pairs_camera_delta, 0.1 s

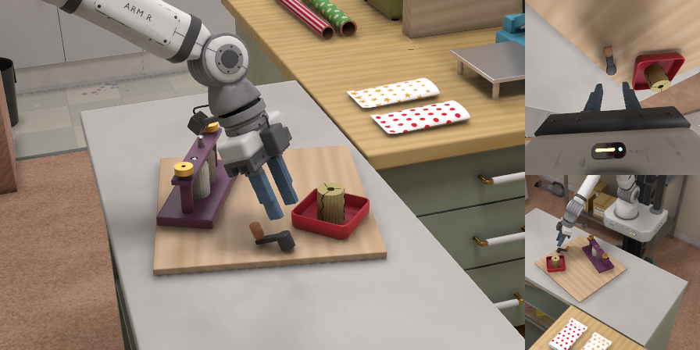R 27 41 1249, 39 88 27, 48 -44 76, 36. Camera 708, -4 -88 -47

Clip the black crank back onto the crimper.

position x=+3 y=+18 z=+8 rotation rx=-0.7 ry=-1.1 rz=-1.0
